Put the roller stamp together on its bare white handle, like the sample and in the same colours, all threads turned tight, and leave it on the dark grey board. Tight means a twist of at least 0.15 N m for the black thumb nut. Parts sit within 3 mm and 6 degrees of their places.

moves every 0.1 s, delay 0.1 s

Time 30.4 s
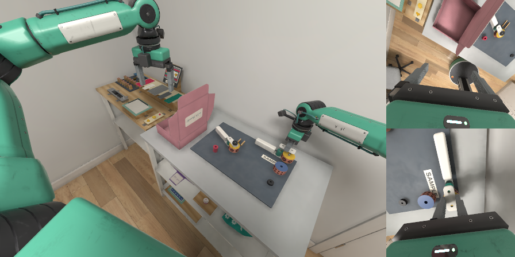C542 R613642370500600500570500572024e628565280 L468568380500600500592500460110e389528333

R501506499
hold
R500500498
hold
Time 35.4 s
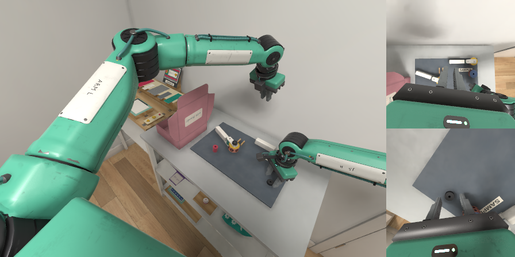C542 R584652336500600500486500599046e639566267 L575586391536590526559500419014e466532351

hold
R499504498
R499508497
R499510497
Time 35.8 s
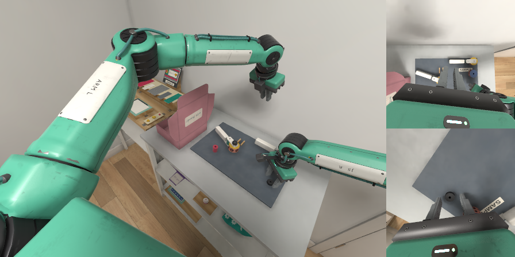C542 R584654335500600500486500599046e639567268 L575586391536590526559500419014e466532351

R499509498
R499506499
hold
hold
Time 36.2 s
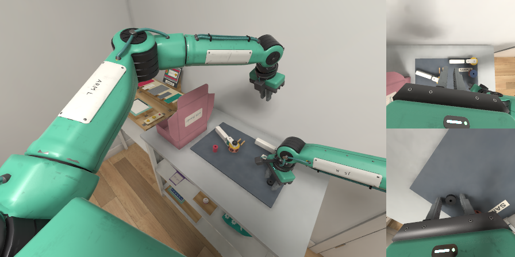C542 R584657335500600500486500599046e639568268 L575586391536590526559500419014e466532351

R499498499500500500475
hold
hold
hold
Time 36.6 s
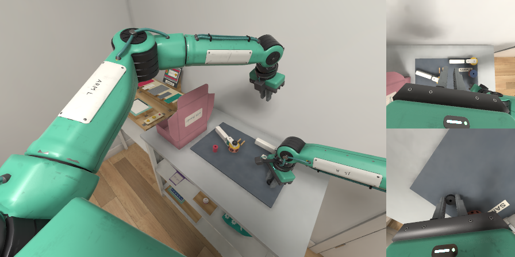C542 R584657335500600500486500599025e639568268 L575586391536590526559500419014e466532351

hold
R499499500500500500496
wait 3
R499492499 L502504499500500500497
R500482499 L505512500501501500495
R500470499 L511523500501502499500
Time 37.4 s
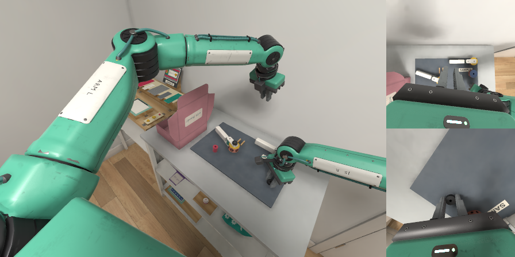C542 R584654335500600500486500599025e639566267 L576588391536590526559500419014e468533351

R499462499 L516532500501502498500
R499466500e501482499 L519539501502502498500e519524500
R499477500500496500500 L519542501502503497497e520527500
R499489499500477500500 L517544501501503497500e519531500
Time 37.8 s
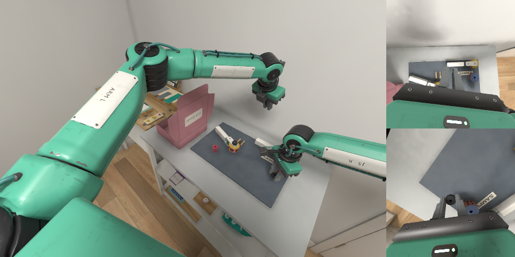C542 R584642335500600500486500599025e640561266 L582600391538589526557500418009e473540351

R499496499500456500500 L514545501501502498495e519532499
R500499500500447500500 L511545500e517529497
R500499499500445500500 L509545499501501499500
R499499499501445500500 L505543499501501499500
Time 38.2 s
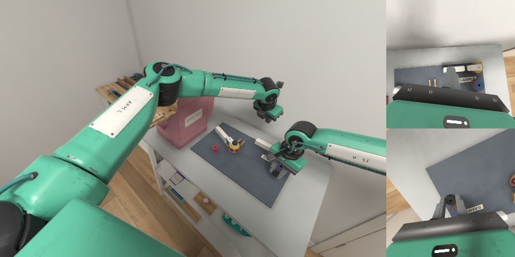C542 R584639335500600500437500577025e640559266 L589621392541587526554500416000e480552351

R498499499501445500500 L502540499501501499500
R499499499500445500500e497499504 L500529500
R499499499500444500500 L499517500
R499499500501444500500 L499506499
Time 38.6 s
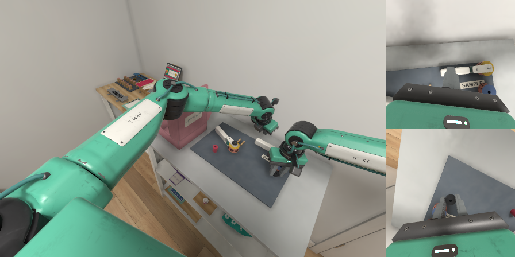C542 R584640335500600500400500495025e640559266 L591639392542587527553500415000e483565349

R499499499500445500500
R499499499500445500500
R499499500500444500500
R499499500500444500500e498498502 Le504503499
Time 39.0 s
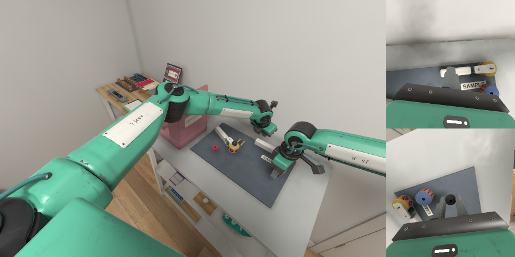C542 R584640335500600500437500423025e641560266 L591641392542587527553500415000e483565350

R499498500500449500500
R501493501500467500500
R505489505500486500500 L498499499
R516492516500493500500
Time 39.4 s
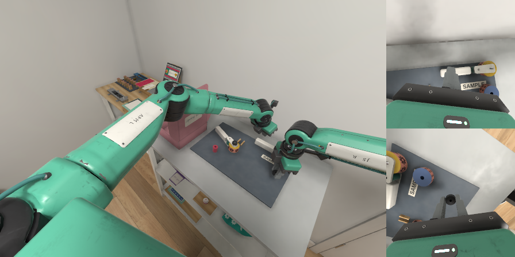C542 R585638336500600500493500400025e641558266 L591640392542587527553500415000e483564350

R526497527500492500500
R533499533501490500500
R535499534501489499500
R536499535500488499500
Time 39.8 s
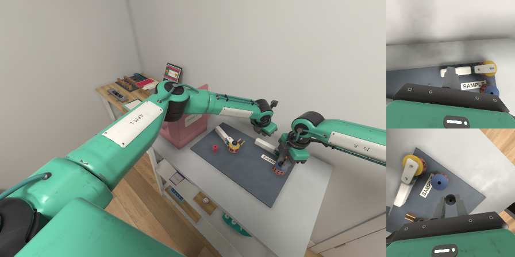C542 R597637348499600500506500400025e639559268 L591640392542587527553500415000e483564349

R535499535500488499500
R533500533501489499500
R530502530501490499500
R519507519501494499500
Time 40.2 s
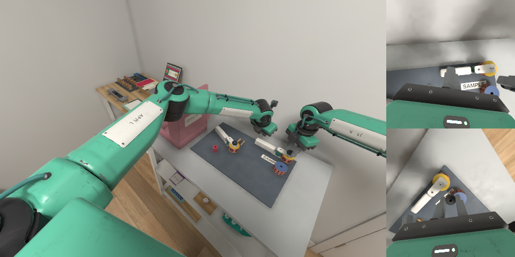C542 R612637363500600500523500403025e633563275 L591640392542587527553500415000e483564349

R507510508501497499500
R501507501
R499502499500500500500
R499499499
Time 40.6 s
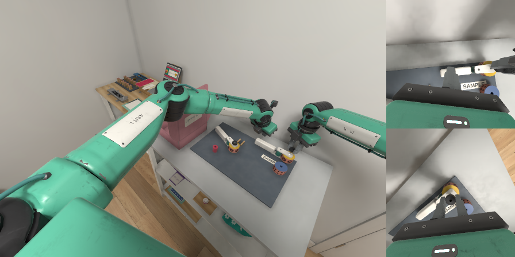C542 R616640366500600500527500404025e631565276 L591640392542587527553500415000e483564349

hold
hold
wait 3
R498503499 L499502499
R498507499 L498506500
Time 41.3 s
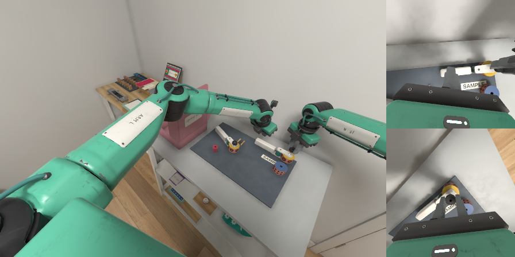C542 R616640366500600500527500404025e631565276 L591640392542587527553500415000e483564349

R498509499 L498513501
R499507500 L497517502
L498515501
R499500499 L498511500
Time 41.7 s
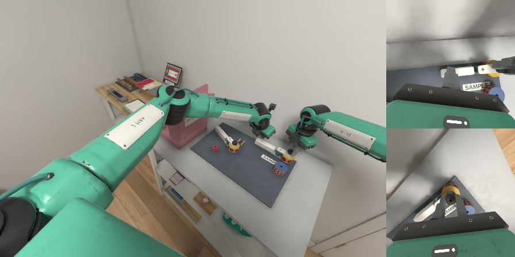C542 R616644367500600500527500404025e631567277 L590646393542587527553500415000e484569349

L498507499
L498504499e506504498
Re496500505 L499502499
hold
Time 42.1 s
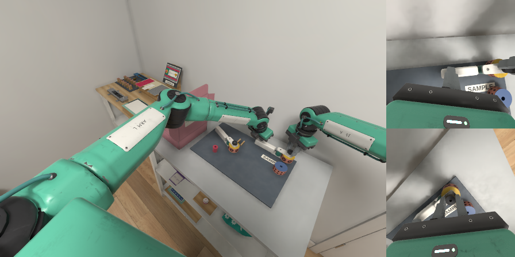C542 R616644366500600500527500404025e631566277 L591649393542587527553500415000e485570349

hold
hold
R499501499500505500500
R499504499500514500500
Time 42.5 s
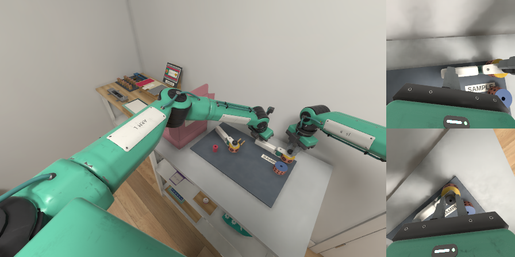C542 R616644367500600500526500403025e631566277 L591649393542587527553501415000e485570349

R499503499500530500500
R499501499500544500500
R499501499500551500500
R499501499500553500500
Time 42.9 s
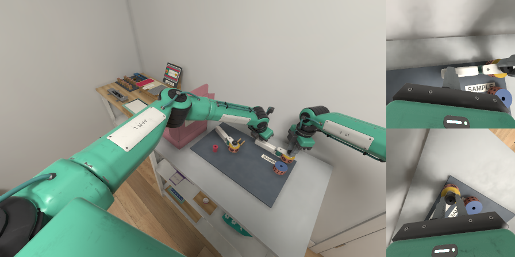C542 R616645367500600500476500403025e630566278 L591649393542587527553501415000e485570349

R499501499500553500500e497499502
R499501499500553499500
R499501499500553499500
R499501499500554500500
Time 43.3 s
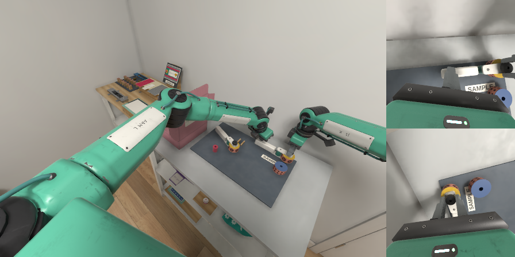C542 R616645367500600500414500449025e630565278 L591649393542587527553501415000e485570349

R499501499500553500500
R499501499500553499500
R499501499500553499500e496497503
R498501499500553500500
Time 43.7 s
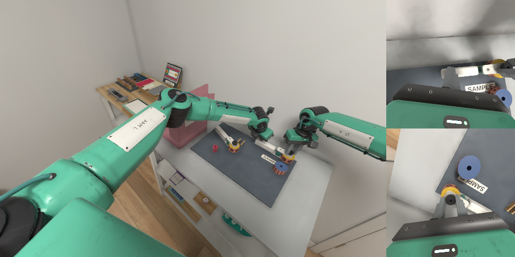C542 R616645367500600500401500516025e630565278 L591649393542587527553501415000e485570349

R498501499500553500500
R498501499500553500500
R498500499500553500500
R498500499500553500500
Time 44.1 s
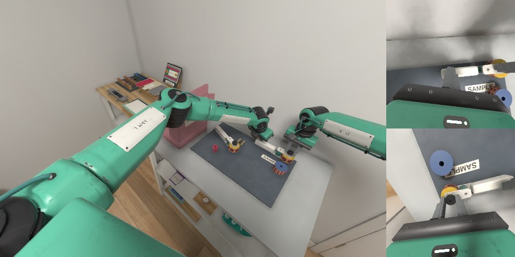C542 R616645367500600500451500587025e630563278 L591649393542587527553501415000e485570349

R499500499500553500500
R499500499500553500500
R499500499500553499500
R499500499500553499500e495497505
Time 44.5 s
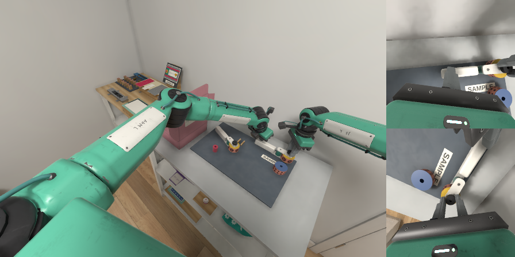C542 R616645367500600500528500596025e630562278 L591649393542587527553501415000e485570349

R499500500500552500500
R499500500500549500500
R499500500500531500500
hold
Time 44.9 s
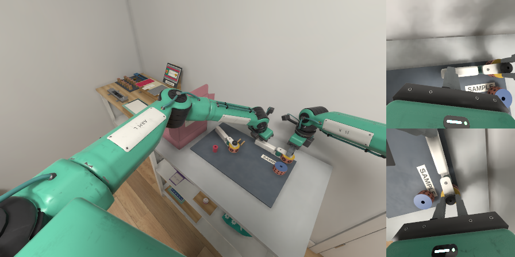C542 R616645367500600500585500553025e629561279 L591650393542587527553501415000e485570349

R499500499500502500500
hold
hold
R499500499500477500511
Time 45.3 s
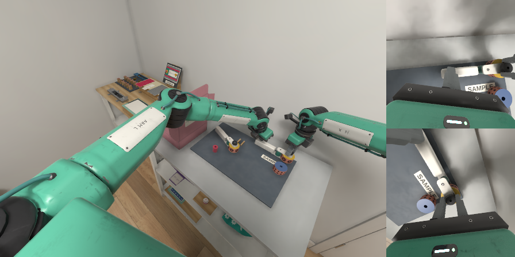C542 R616645367500600500587500549025e629561279 L591650393542587527553501415000e485570349

R499500499500454500500
R499500500500445500500
R499499500500445500500
R499499499500446500500
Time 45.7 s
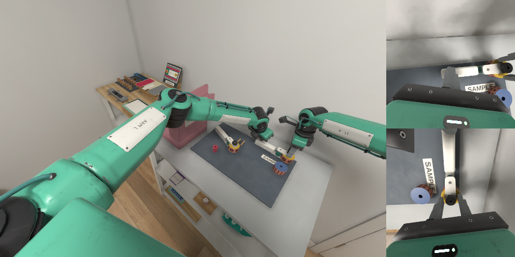C542 R616646367500600500541500591036e629563279 L591650393542587527553501415000e485570349

R499498499500446500500
R499498499500445500500
R499499499500445500500e497503504
R499499500500446500500
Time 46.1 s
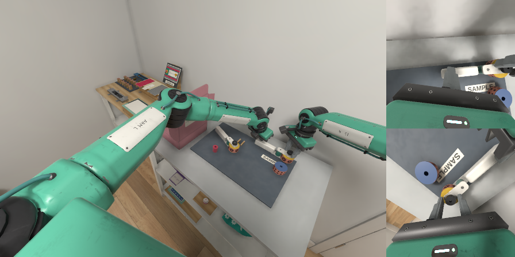C542 R616646366500600500461500592036e630564278 L591650393542587527553501415000e485570349

R499498500500446500500
R499499499500446500500
R500499499500445500500
R500499499500445500500
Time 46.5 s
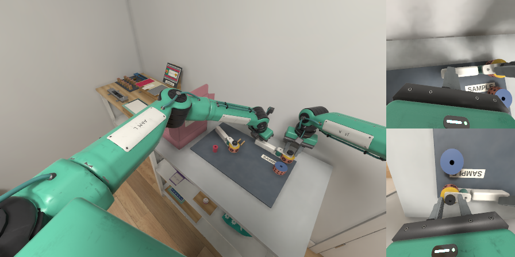C542 R616645367500600500406500535036e630565278 L591650393542587527553501415000e485570349

R499499499500446500500
R499499499500446500500
R499499500500446500500
R499499500500446500500
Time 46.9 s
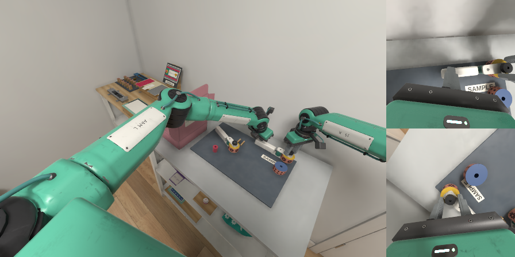C542 R616645367500600500411500455036e630566277 L591650393542587527553501415000e485570349

R499499499500446500500e497501503
R499499499500445500500
R499499500500445500500
R499499499500446500500
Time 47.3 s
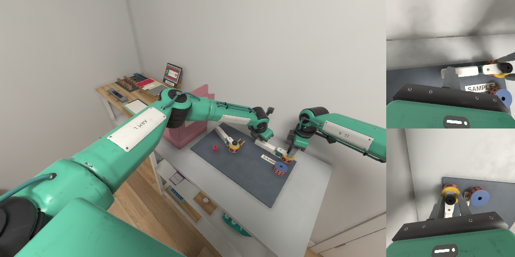C542 R616646367500600500472500404036e630567277 L591650393542587527553501415000e485570349

R499499499500446500500
R500499499500446500500
R500499499500446500500
R499499499500445499500
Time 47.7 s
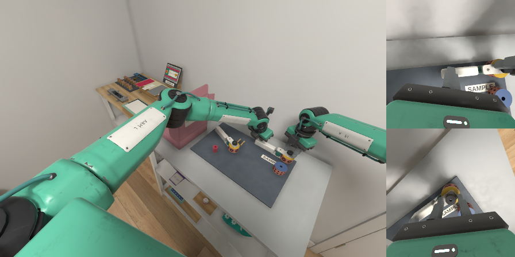C542 R616646367500600500541501409036e631568277 L591650393542587527553501415000e485570349

R499499499500445499500
R499499500499446500500
R500499500499454500485
R499499499500491500500
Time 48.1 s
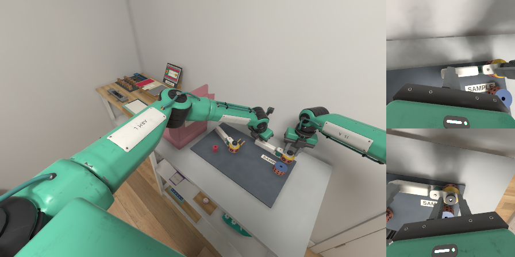C542 R616646367500600500597500476036e630569277 L591650393542587527553501415000e485570349

R499499499501531500500e498499503
R499499499500551500500
R499499499500555500500
R499499499500554500500
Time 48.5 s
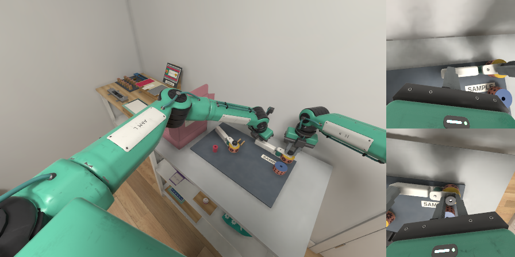C542 R616645367500600500578500437025e631568277 L591649393542587527553501415000e485570349

R499499500500554500500
R499499500500554500500
R498499500500555500500e496496503
R498499499500555499500
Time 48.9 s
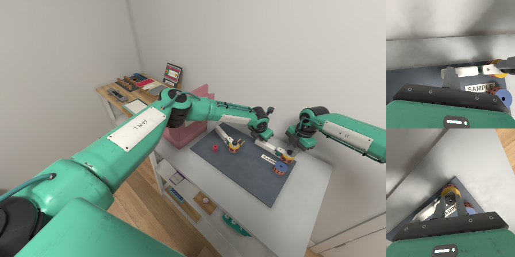C542 R616645367500600500518500402025e630568277 L591649393542587527553501415000e485570349

R498499500500554499500
R498499500500554500500
R498499500501554500500
R498499500501554500500
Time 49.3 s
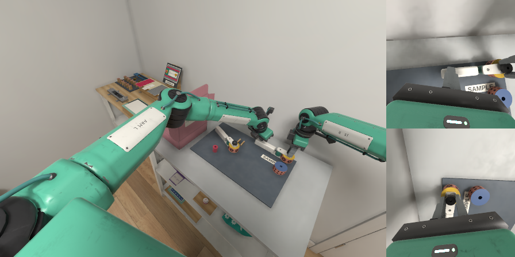C542 R616646366500600499432500426025e630566278 L591650393542587527553501415000e485570349

R499499500501555500500
R499499500500555500500
R499499500500555500500
R499499500500554499500
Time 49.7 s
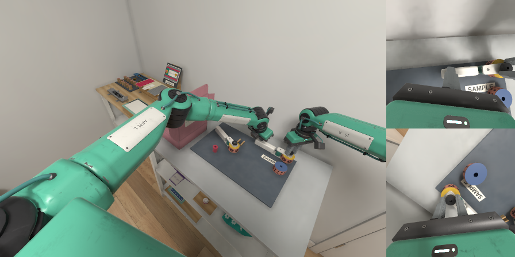C542 R616646366500600499400500499025e630566278 L591650393542587527553501415000e485570349

R499499500501554499500e496496505
R499499500501554500500
R499499500500554500500
R499499500500555500500
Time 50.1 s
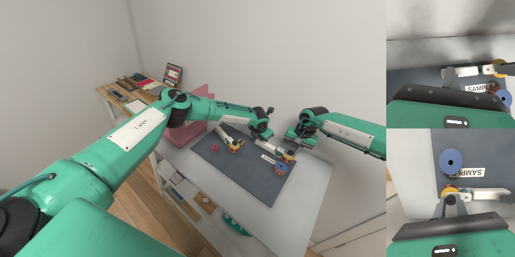C542 R616645367500600500431500572025e630563278 L591649393542587527553501415000e485570349

R499499500500555500500
R499499500500554500500
R499499499500554499500
R499499499500555499500
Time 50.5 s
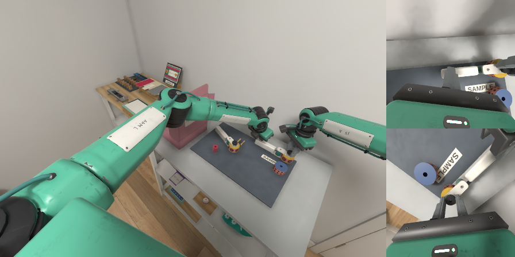C542 R616645367500600500505500600025e629563279 L591649393542587527553501415000e485570349

R499499499500555500500
R499499499500554500500e495496505
R499499499500551500500
R499499499500532500500
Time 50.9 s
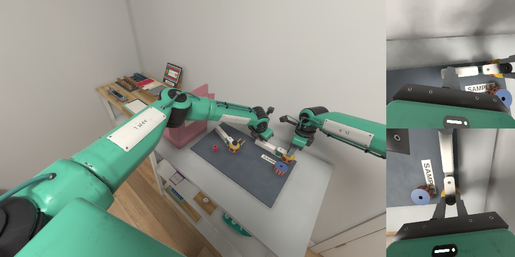C542 R616646367500600500576500565025e629561279 L591650393542587527553501415000e485570349

R499499499500511500500
hold
hold
R499499499500478500511
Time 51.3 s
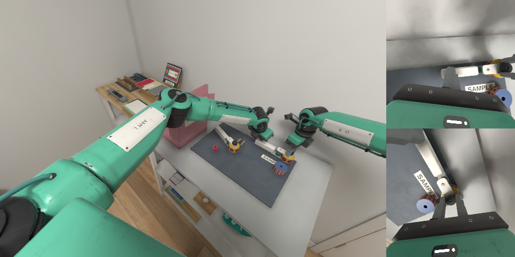C542 R616646367500600500587500549025e629560279 L591650393542587527553501415000e485570349

R499499499500455500500
R499499499500446500500
R499499499500446500500
R499499499500446500500
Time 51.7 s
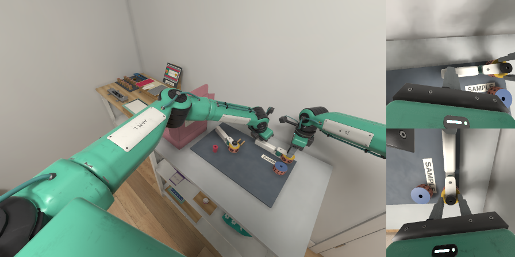C542 R616646367500600500550500587036e629562279 L591650393542587527553501415000e485570349

R499499499500445500500
R499499500500445500500
R499499500500446500500
R499499499500446500500
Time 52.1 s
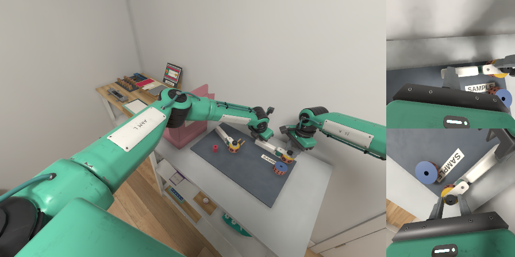C542 R616646367500600500471500596036e630564278 L591650393542587527553501415000e485570349

R499499499500445500500
R499499499500445500500
R499499499500446500500e498503501
R499499499500446500500
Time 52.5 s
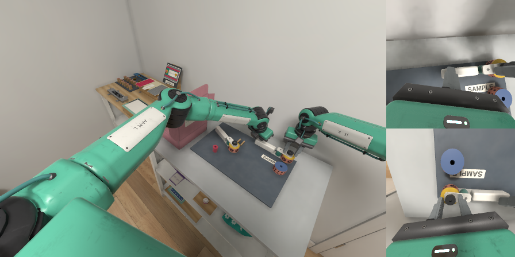C542 R616646367500600500406500535036e630565278 L591650393542587527553501415000e485570349

R499499500500446500500
R499499499500446500500
R500499499500446500500
R500499499500445500500
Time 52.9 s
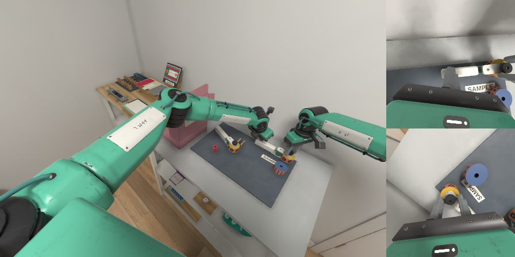C542 R616645366500600500410500456036e630566277 L591649393542587527553501415000e485570349

R499499500500445500500
R499498500500446500500e497500502
R499499499500446500500
R499499499500446500500
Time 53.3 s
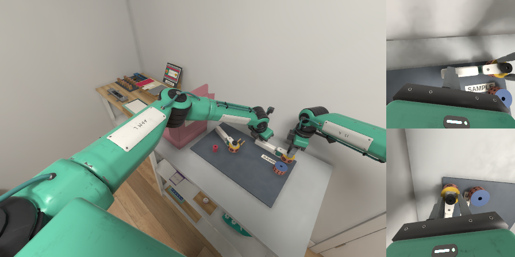C542 R616646367500600500471500404036e630566277 L591650393542587527553500415000e485570348

R499499499499445500500
R500499499499445500500
R499499499500446500500
R499499499500446500500
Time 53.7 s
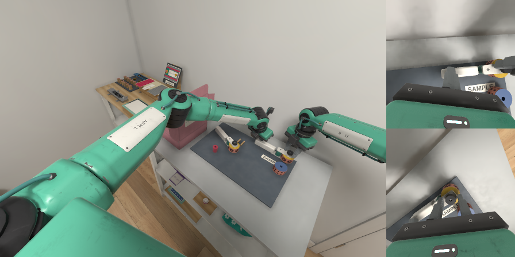C542 R616646366500600500551500414036e631568277 L591650393542587527553500415000e485570349

R499499500500446500500
R499499500500446500500
R499499499500453500485
R499499499500491500500
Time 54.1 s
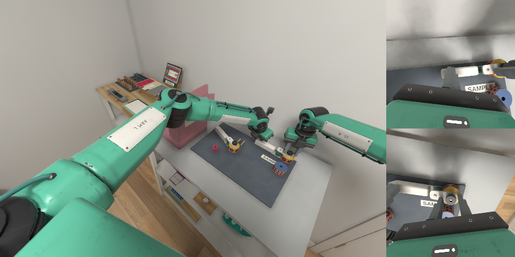C542 R616646367500600500597500476035e631569277 L591650393542587527553501415000e485570349

R499499499500531500500e496497505
R499499499500550500500
R499499499500554500500
R499499499500555500500
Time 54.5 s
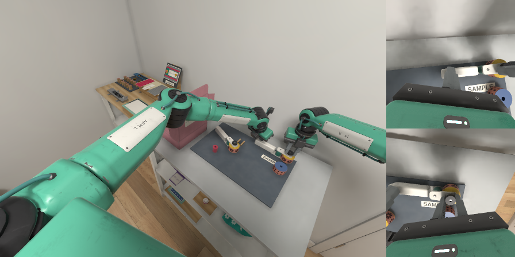C542 R616646366500600500578500438024e631567277 L591650393542587527553501415000e485570349

R499499499500555500500
R499499499500555500500
R499499499500554500500
R499499499500554500500
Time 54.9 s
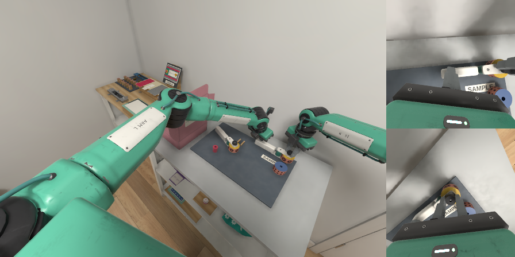C542 R616646366500600500507500400024e631567277 L591650393542587527553501415000e485570349

R499499499500555500500
R499499499500555500500
R499499499500554500500e496499505
R499499499500554500500
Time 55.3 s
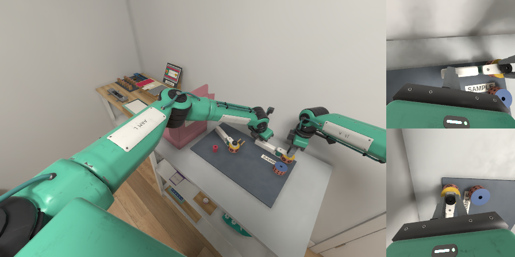C542 R616646366500600500432500427024e630566277 L591650393542587527553501415000e485570349

R499499499500555500500
R499499499500555500500
R499499499500554500500
R499499499500554500500
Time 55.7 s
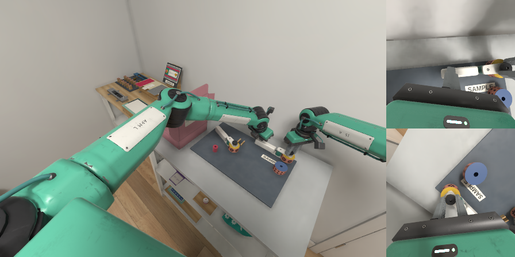C542 R616646366500600500401500489024e630565277 L591649393542587527553501415000e485570349

R499499499500554500500e495496506
R499499499500555500500
R499499499500555499500
R499499499500554499500
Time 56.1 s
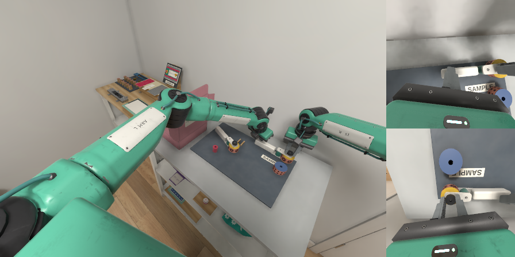C542 R616646366500600500431500573024e630564278 L591650393542587527553500415000e485570349

R499499499500554500500
R499499499500554500500
R499499499500555500500
R499499499500555500500
